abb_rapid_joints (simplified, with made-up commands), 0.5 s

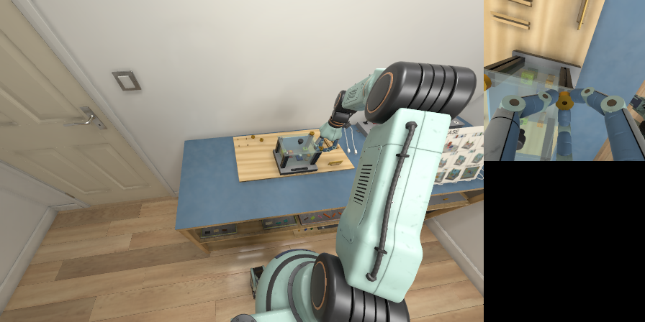R joints 26 41 84 2 52 168, 517 -256 169, -1 0 -100, -96 26 1, 18, tips 0 -17 146, 15 8 146, -15 9 146. Torso joints 321. Base. Head -7 53. Camera 42 200 764, 60 -8 -80, -13 -99 0
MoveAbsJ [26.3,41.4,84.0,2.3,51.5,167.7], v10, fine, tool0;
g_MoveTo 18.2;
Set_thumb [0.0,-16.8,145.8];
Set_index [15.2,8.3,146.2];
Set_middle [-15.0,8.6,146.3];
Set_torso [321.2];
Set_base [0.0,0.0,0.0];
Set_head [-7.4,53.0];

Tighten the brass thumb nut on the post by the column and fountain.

MoveAbsJ [26.2,41.4,83.9,2.0,51.6,137.3], v10, fine, tool0;
g_MoveTo 27.7;
Set_thumb [0.0,-21.1,146.2];
Set_index [18.8,10.3,146.5];
Set_middle [-18.5,10.5,146.6];
Set_base [0.0,-0.2,0.0];
